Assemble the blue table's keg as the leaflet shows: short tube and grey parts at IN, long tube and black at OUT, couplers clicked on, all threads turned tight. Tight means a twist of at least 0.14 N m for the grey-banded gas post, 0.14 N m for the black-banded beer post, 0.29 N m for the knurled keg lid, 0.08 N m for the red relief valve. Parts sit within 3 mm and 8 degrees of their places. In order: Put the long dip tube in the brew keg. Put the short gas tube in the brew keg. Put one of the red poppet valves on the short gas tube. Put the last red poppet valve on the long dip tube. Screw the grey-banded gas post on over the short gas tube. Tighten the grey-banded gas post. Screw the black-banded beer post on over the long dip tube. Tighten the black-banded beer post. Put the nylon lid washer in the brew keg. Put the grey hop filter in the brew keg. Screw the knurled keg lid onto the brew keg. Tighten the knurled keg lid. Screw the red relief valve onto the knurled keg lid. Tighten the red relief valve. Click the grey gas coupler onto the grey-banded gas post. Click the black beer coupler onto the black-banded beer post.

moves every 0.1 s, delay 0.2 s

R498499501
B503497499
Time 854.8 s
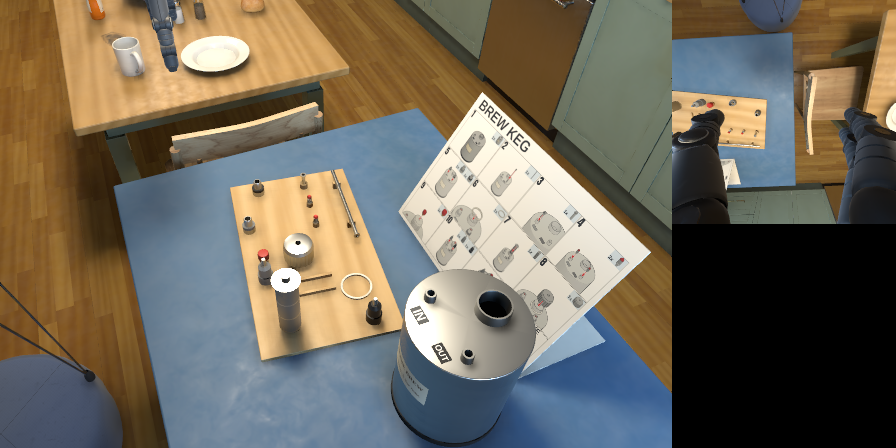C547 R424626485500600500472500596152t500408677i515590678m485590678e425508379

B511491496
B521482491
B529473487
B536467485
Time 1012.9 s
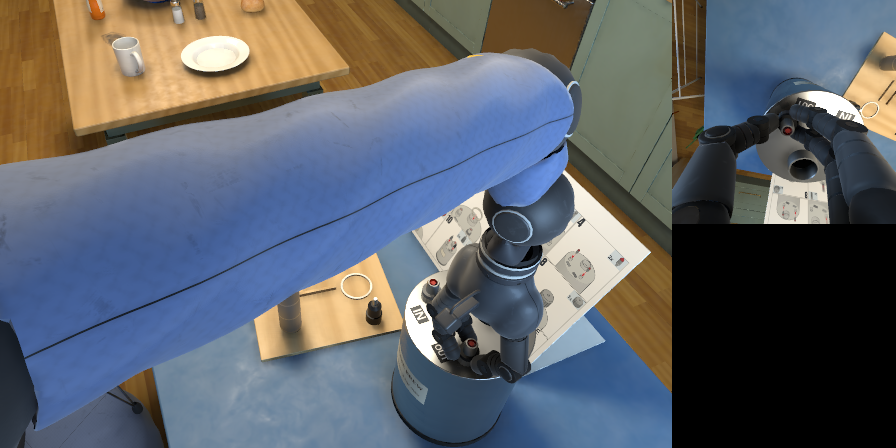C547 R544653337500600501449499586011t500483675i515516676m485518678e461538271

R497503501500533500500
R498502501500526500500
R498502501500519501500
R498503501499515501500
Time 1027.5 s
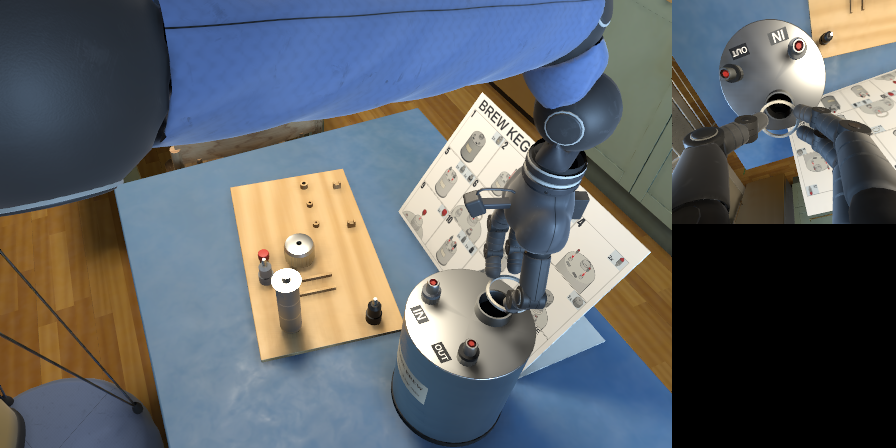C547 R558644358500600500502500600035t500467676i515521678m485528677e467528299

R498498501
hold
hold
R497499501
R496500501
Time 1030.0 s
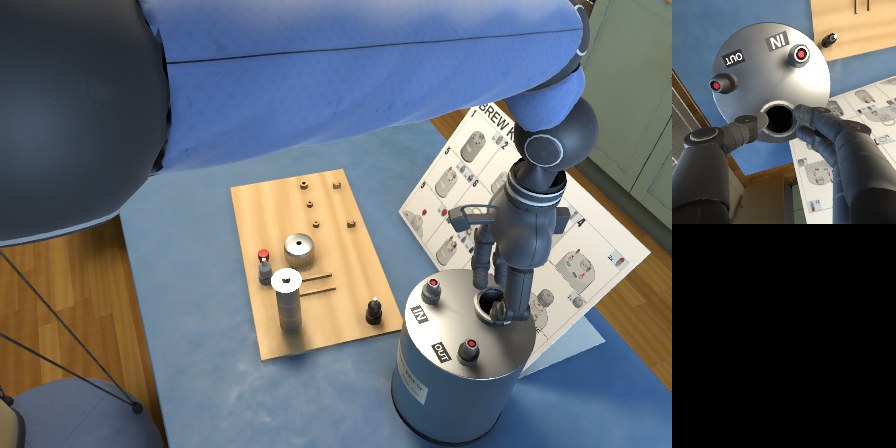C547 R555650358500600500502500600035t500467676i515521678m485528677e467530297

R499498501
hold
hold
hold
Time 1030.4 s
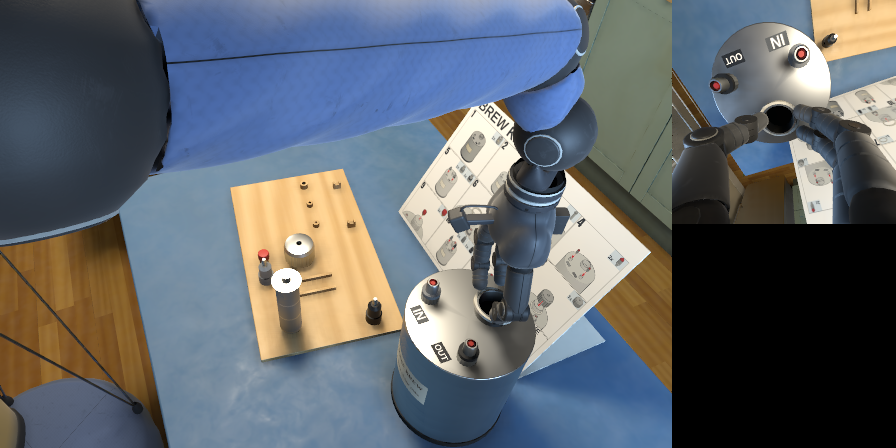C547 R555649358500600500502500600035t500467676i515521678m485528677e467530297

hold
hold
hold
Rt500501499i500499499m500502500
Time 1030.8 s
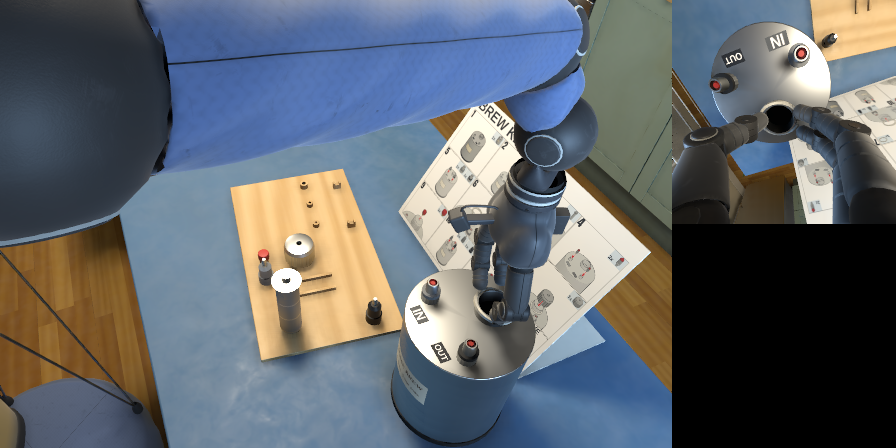C547 R555649358500600500502500600035t500467676i515521678m485528677e467530297

Rt500497500i500509500m500506501
Rt500493500i500516500m500510501
Rt500492501i500517500m500510501
Rt500493501
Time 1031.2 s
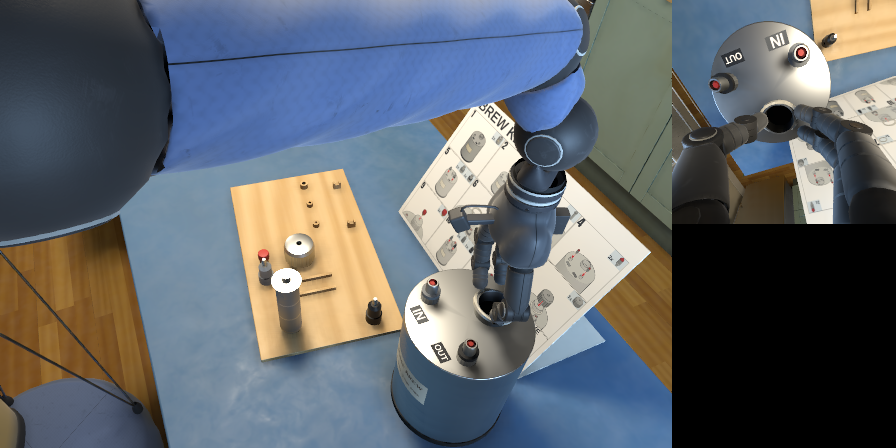C547 R555650358500600500502500600039t500466676i515525678m485531678e467530297

Rm500503500
Rt500499500
R498498501
R498492501
R497483501
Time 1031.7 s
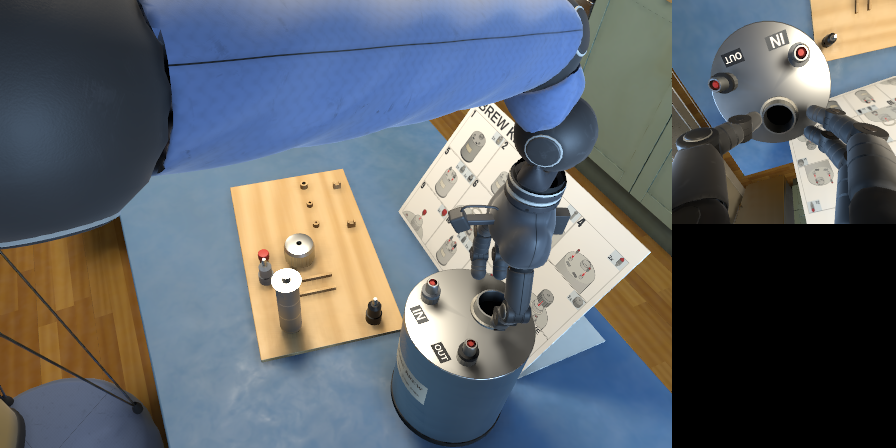C547 R555650358500600500502500600058t500459677i515539678m485539678e467530297

R489477504500499500500
R479477508500498500500
R466483512499497500500
R456491516499496500500e492489488
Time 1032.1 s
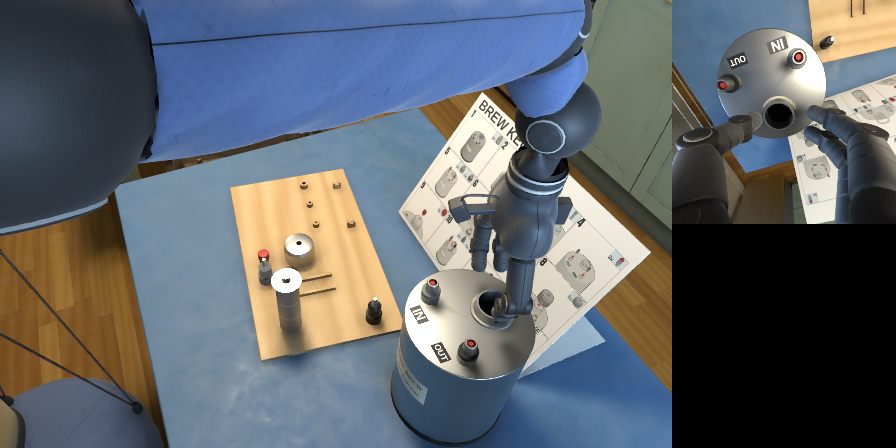C547 R554644358500600500502500600057t500459677i515539678m485539678e466527296

R452499518500495500500e493493487
R450504518500494501500e495498487
R450508518500494501500e498502489
R451511518500494501500e499503491
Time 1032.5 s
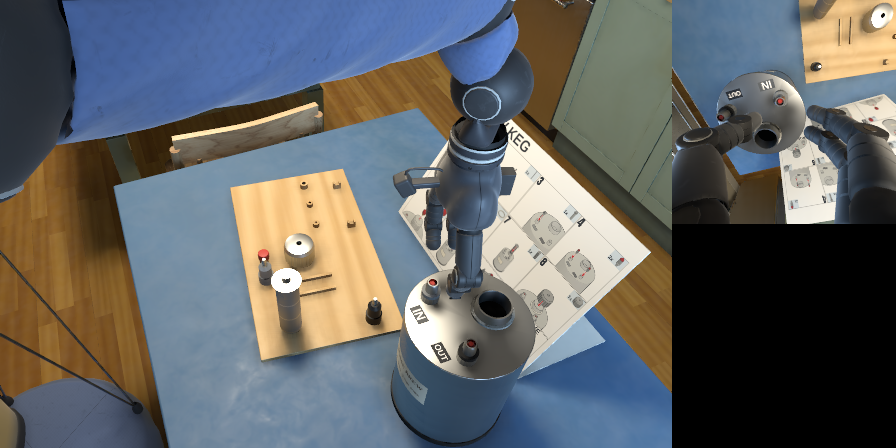C547 R534641365501600499495501600058t500459677i515539678m485539678e461521288

R452514518501494501500e500505493
R452515518501494501500
R452517517500494501500
R453519517500493501500
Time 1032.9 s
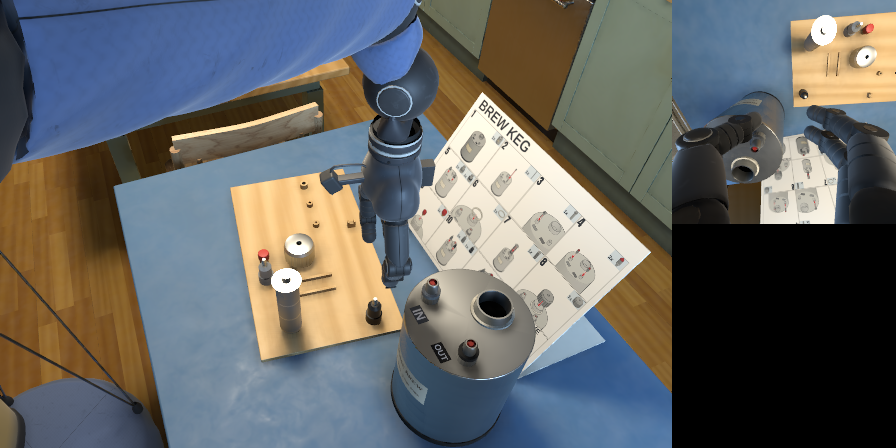C547 R516645372501600499487501599058t500459677i515539678m485539678e460521285

R454521518500493501500e506510505
R456523517500494501500e506509505
R462524514500495500500e507512506
R470523510501496500500e507514505
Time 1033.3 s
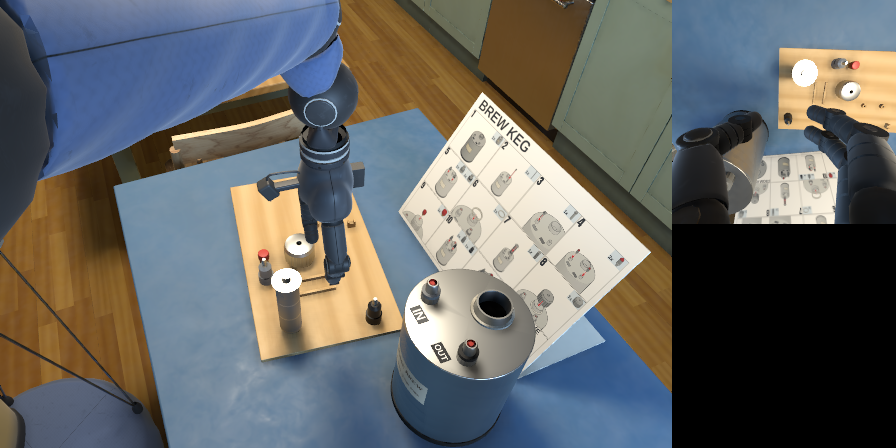C547 R497654379501600499477501597058t500459677i515539678m485539678e462524286

R481518506501497501500
R491513503500498501500
R496507502
hold
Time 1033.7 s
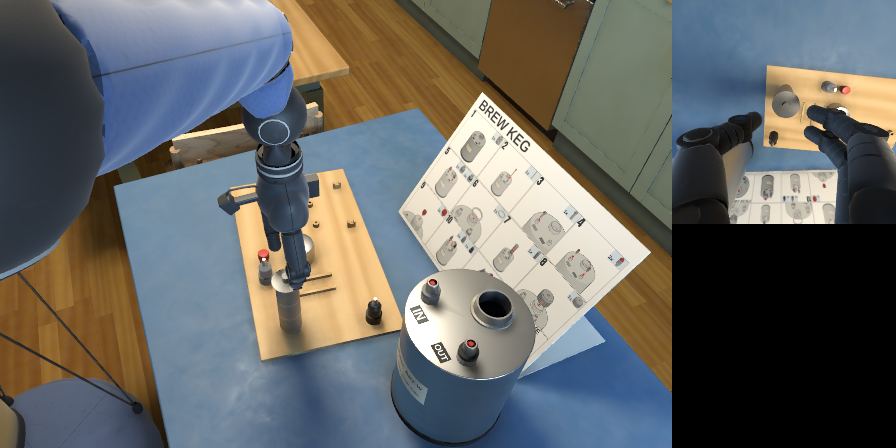C547 R484664383500600500471500596058t500459677i515539678m485539678e465529289

hold
hold
hold
R497505500
R496512499
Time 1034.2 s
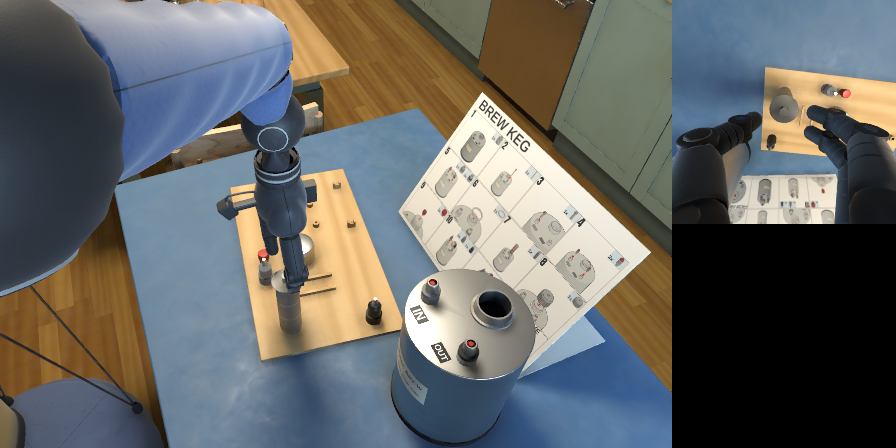C547 R483666383500600499471501596058t500459677i515539678m485539678e465529289

R497517499
R498518499
R498514500
R498508501
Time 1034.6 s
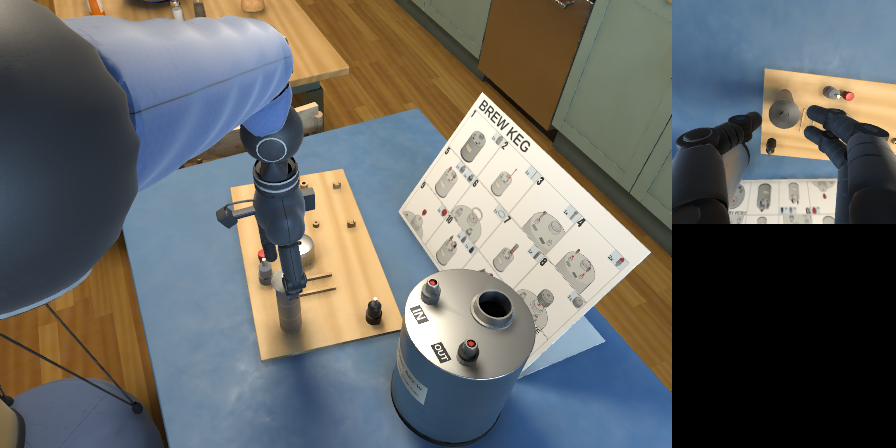C547 R482670383500600499471501596058t500459677i515539678m485539678e466532289

R498503501
hold
hold
Rt500504500i500496500m500496500
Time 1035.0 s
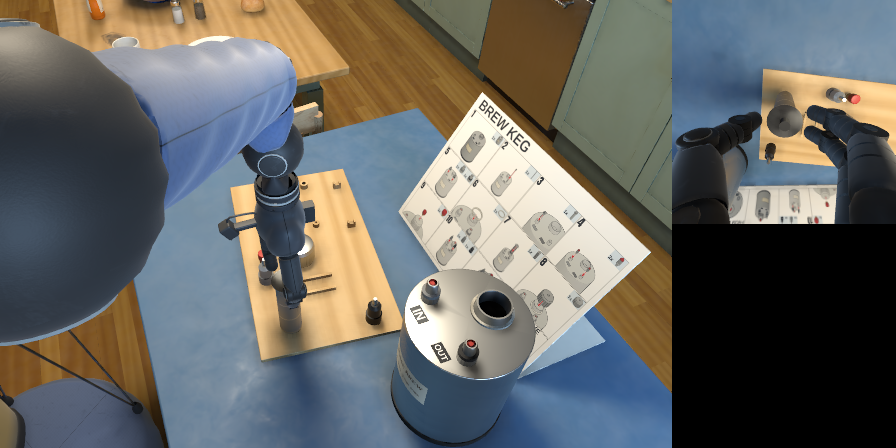C547 R482675383500600499471501596058t500459677i515539678m485539678e467536290

R499499501t500505500i500495500m500495500
Rt500505500m500495500
Rt500505500i500495500m500495500
Rt500505500i500495500m500495500
Rt500505500m500495500
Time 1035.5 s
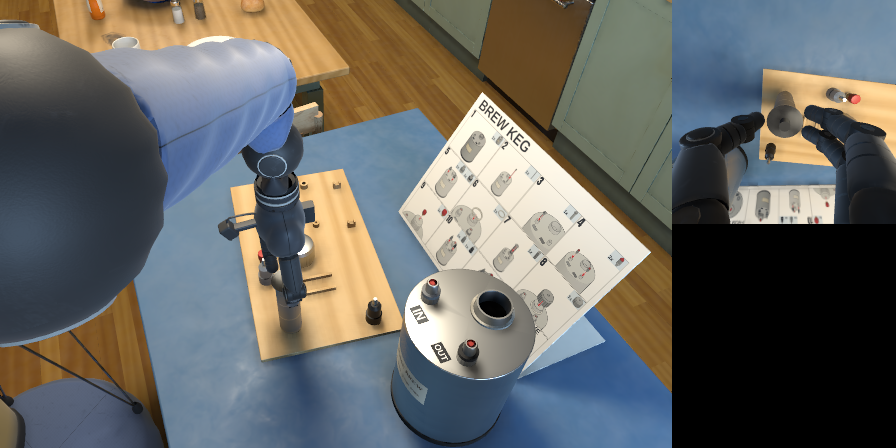C547 R482675383500600499471501596049t500464677i515535678m485535678e467536290

Rt500505500i500496500m500495500
Rt500501500i500499500m500499500
Rt500504499i500498500m500497499
Rt500506498i500496499m500496499
hold
Rt500507498i500495499m500495499
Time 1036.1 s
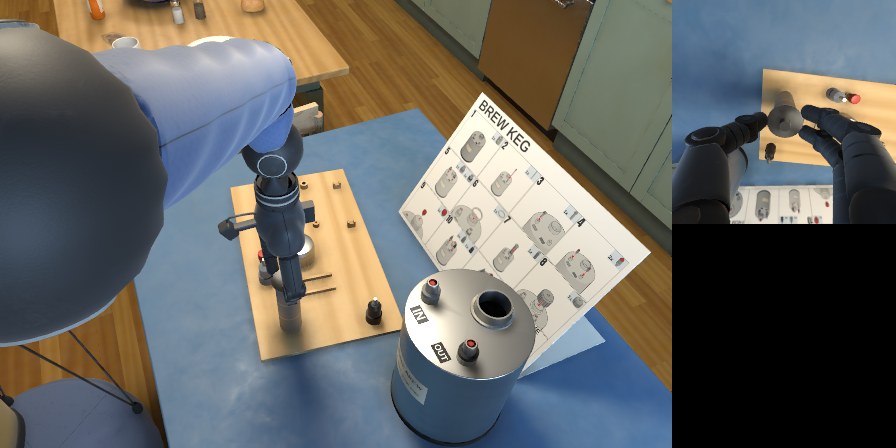C547 R482675383500600499471501596042t500467677i515531678m485531678e467536290

hold
Rm500494499
hold
R499497501
R499491501e498496497
R499483501e496491496
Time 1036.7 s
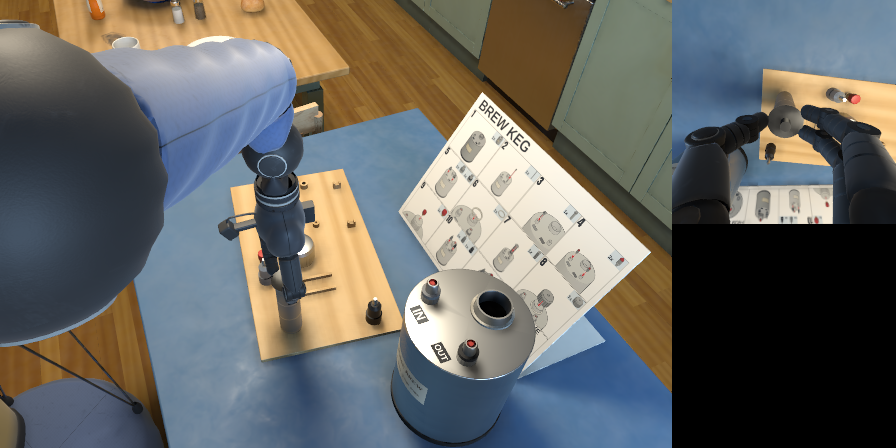C547 R482675383500600499471501596040t500468677i515531678m485531678e467536290

R500472500e493484494
R501463500e490479492
R506455499e488476491
R512450497500500500500e486475490
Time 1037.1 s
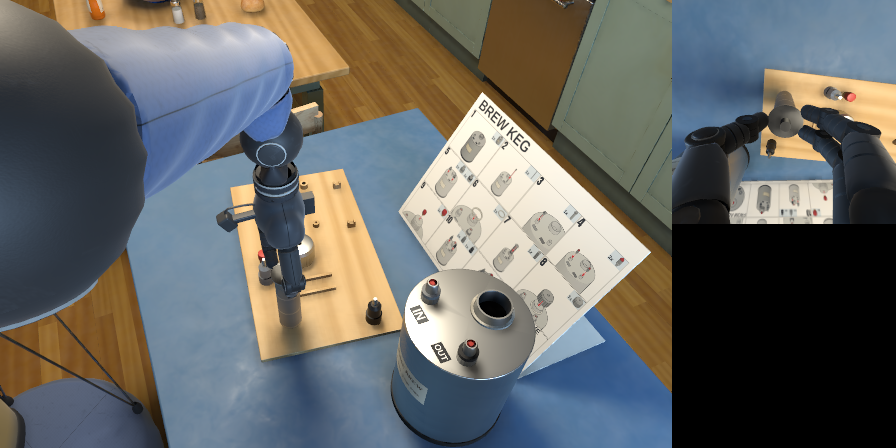C547 R483669383500600500470500596040t500468677i515531678m485531678e466531289

R518449495e486475490
R522452494e487478493
R528455493e489480496
R531457492e490482498
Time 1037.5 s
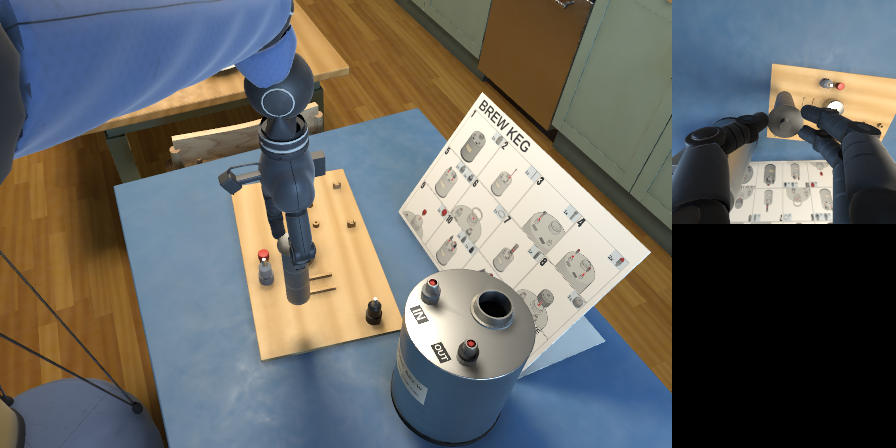C547 R488649381500600500470500596040t500468677i515531678m485531678e459520284

R534459491e492484501
R535463490e494487504
R538465489e496488507
R540467489e497490510
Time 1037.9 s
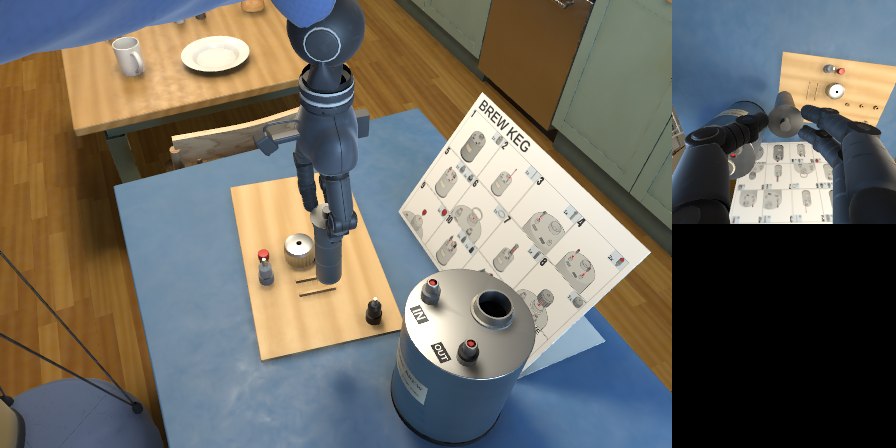C547 R501631377500600500470500595040t500468677i515531678m485531678e454511283

R541470489e499491513
R542473488e501494516
R545474488e504495520
R546477487e506498524
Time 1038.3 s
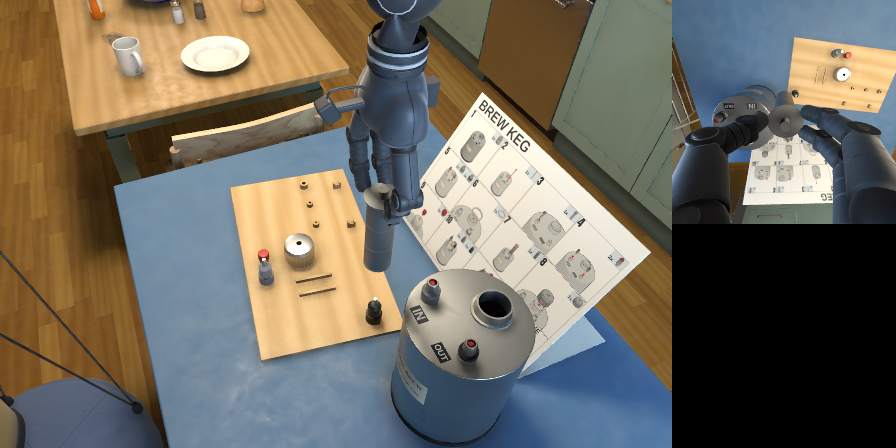C547 R519617372500600500470500595040t500468677i515531678m485531678e453506287

R547480487e508500527
R547484487e510504531
R548488487e513508535
R547495487e515514537
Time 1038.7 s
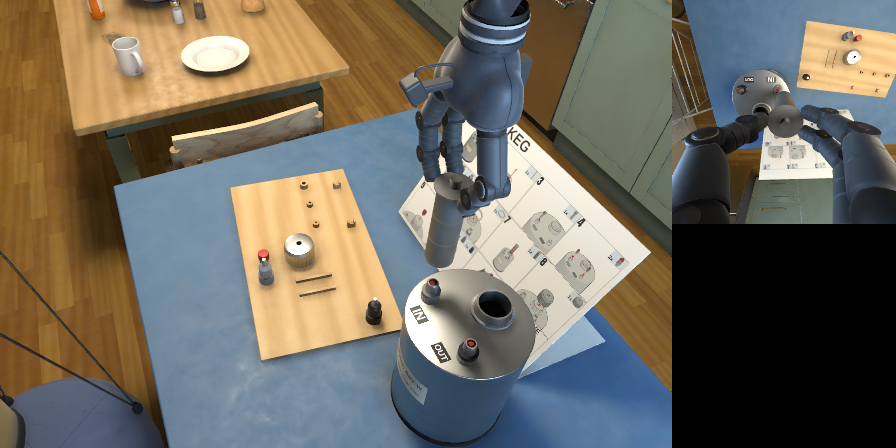C547 R542607365499600500470499595040t500468677i515531678m485531678e455504299

R540504489e516519533
R531512491e516522526
R517514495e512519515
R505511498e508513506
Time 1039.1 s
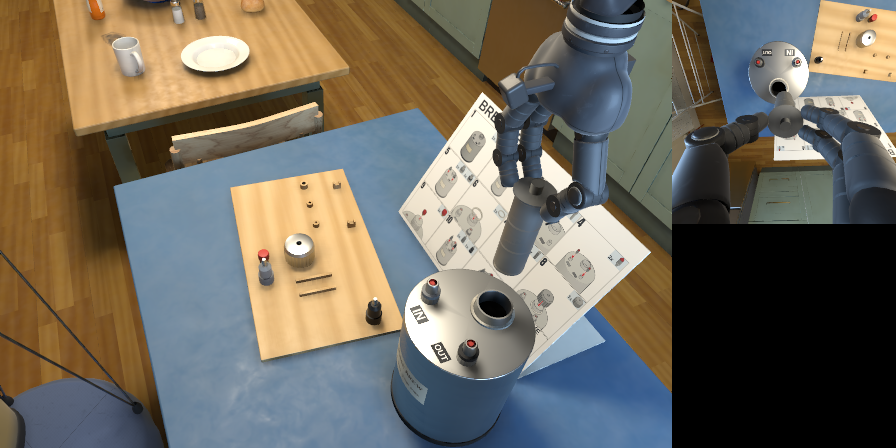C547 R560605360499600500470499595040t500468677i515531678m485531678e459508310

R499506500500500499500e505509503
hold
hold
hold
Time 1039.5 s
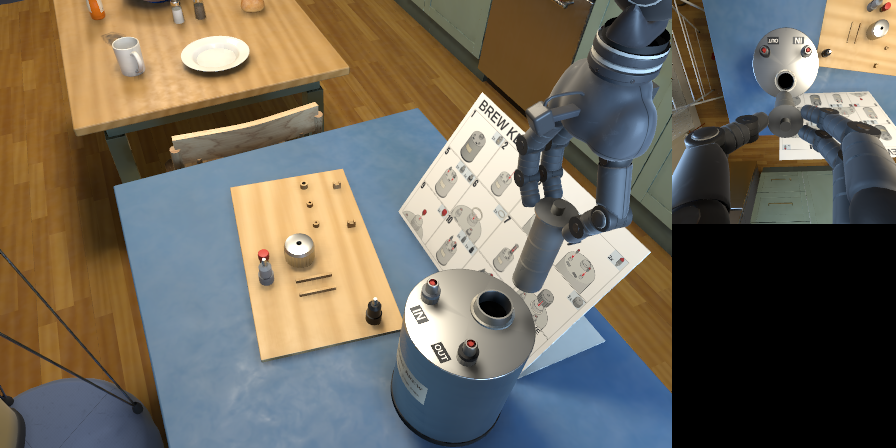C547 R565611358500600500470500595040t500468677i515531678m485531678e462512312

hold
hold
hold
hold
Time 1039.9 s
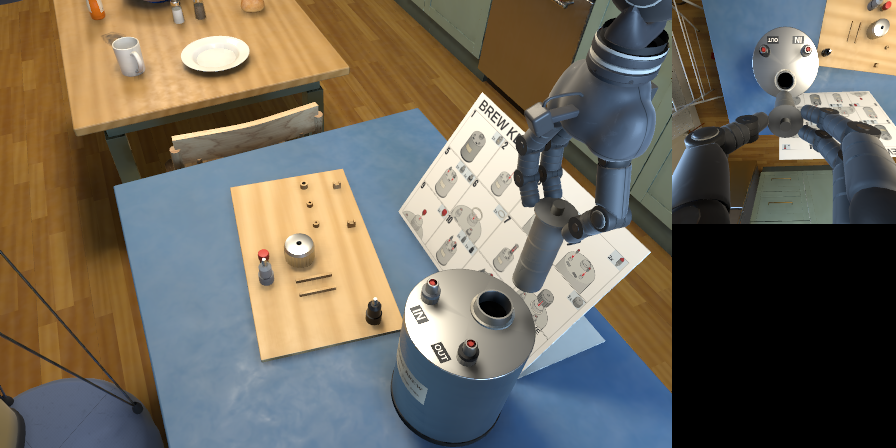C547 R565611358500600500470500595040t500468677i515531678m485531678e462512312

hold
hold
R497498501
hold
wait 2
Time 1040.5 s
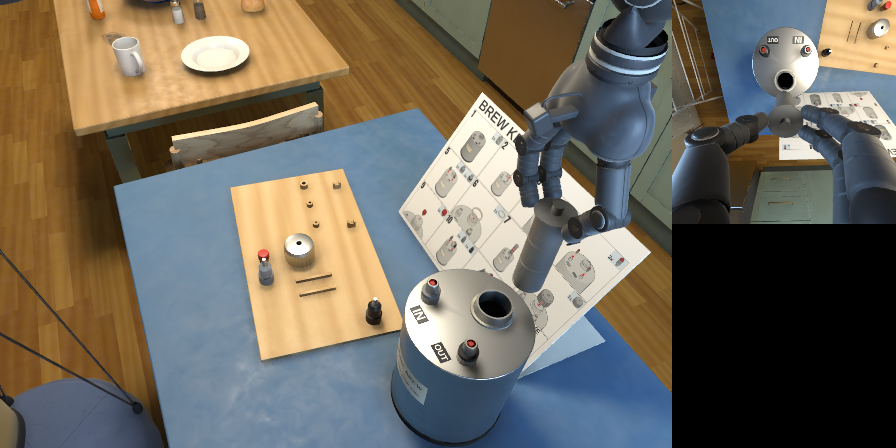C547 R565611358500600500470500595040t500468677i515531678m485531678e462512312

R497499501
R495499500
R494500499
R493500499
R493500499
